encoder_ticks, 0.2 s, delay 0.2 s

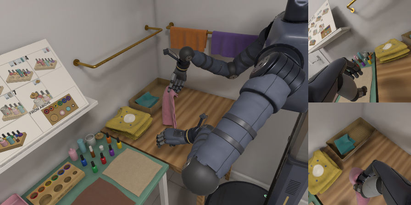R joints 33 13 -38 107 19 -110 128, 529 -62 241, 22 57 -79, 25 -81 -52, 0, tips 17 37 125, 17 51 126, 4 46 125, -12 47 122, -28 49 109. L joints 35 56 -95 124 -32 -77 117, 426 207 138, 45 -7 -89, -88 -23 -42, 32, tips 15 -24 124, 21 -70 126, 4 -70 125, -13 -71 122, -28 -73 109. Torso joints 855. Base. Camera 95 819 858, 43 -70 -58, -88 -47 -8
2428,2199,1612,3262,2263,794,3505,0,17,37,125,17,51,126,4,46,125,-12,47,122,-28,49,109,2449,2687,968,3454,1683,1174,3383,32,15,-24,124,21,-70,126,4,-70,125,-13,-71,122,-28,-73,109,855,0,0,2048

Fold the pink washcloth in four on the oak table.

2428,2199,1612,3262,2263,794,3505,0,17,58,116,20,36,120,4,41,122,-12,48,122,-28,49,109,2449,2687,968,3454,1683,1174,3383,32,15,-23,125,21,-71,126,4,-71,126,-13,-70,121,-28,-73,109,855,0,0,2048
